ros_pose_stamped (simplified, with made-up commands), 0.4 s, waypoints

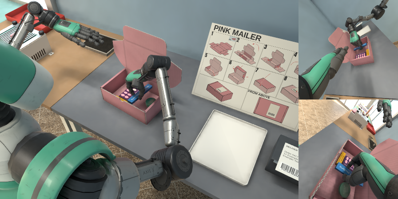R 522 -19 64, -1 -1 -100, 9 100 -1, 10, tips 16 29 124, 16 62 125, 7 45 63, -10 43 56, -22 42 51. L 532 257 180, 8 -23 -97, -33 91 -24, 29, tips 56 -104 74, 27 -143 97, 4 -154 102, -18 -145 97, -40 -124 85. Base. Camera -38 -480 783, 57 40 -72, 54 -84 -5
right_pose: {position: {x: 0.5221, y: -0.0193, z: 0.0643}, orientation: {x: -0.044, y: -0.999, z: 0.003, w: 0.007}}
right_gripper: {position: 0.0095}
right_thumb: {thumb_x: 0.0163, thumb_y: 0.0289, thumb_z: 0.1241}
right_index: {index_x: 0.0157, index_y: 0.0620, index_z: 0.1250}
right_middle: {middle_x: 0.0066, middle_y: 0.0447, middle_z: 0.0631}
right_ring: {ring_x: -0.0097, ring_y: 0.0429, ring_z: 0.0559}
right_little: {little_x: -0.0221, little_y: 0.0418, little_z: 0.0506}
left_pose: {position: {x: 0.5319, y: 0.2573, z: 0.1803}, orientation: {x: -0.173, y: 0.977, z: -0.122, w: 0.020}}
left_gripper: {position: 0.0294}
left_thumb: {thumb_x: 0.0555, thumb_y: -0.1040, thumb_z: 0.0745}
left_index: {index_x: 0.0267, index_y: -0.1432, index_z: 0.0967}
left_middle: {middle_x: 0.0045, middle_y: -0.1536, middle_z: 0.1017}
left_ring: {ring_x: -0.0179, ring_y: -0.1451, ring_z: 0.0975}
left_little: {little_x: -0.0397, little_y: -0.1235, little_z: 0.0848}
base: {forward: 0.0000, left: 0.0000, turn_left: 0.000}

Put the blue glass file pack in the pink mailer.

right_pose: {position: {x: 0.5221, y: -0.0193, z: 0.0223}, orientation: {x: -0.047, y: -0.999, z: 0.001, w: 0.005}}
right_gripper: {position: 0.0000}
right_thumb: {thumb_x: 0.0182, thumb_y: 0.0458, thumb_z: 0.1191}
right_index: {index_x: 0.0185, index_y: 0.0473, index_z: 0.1196}
right_middle: {middle_x: 0.0065, middle_y: 0.0437, middle_z: 0.0644}
right_ring: {ring_x: -0.0099, ring_y: 0.0423, ring_z: 0.0558}
right_little: {little_x: -0.0218, little_y: 0.0419, little_z: 0.0505}
left_pose: {position: {x: 0.5322, y: 0.2563, z: 0.1801}, orientation: {x: -0.173, y: 0.977, z: -0.122, w: 0.020}}
left_gripper: {position: 0.0291}
left_thumb: {thumb_x: 0.0553, thumb_y: -0.1042, thumb_z: 0.0746}
left_index: {index_x: 0.0266, index_y: -0.1433, index_z: 0.0966}
left_middle: {middle_x: 0.0046, middle_y: -0.1530, middle_z: 0.1023}
left_ring: {ring_x: -0.0178, ring_y: -0.1442, ring_z: 0.0983}
left_little: {little_x: -0.0402, little_y: -0.1240, little_z: 0.0834}
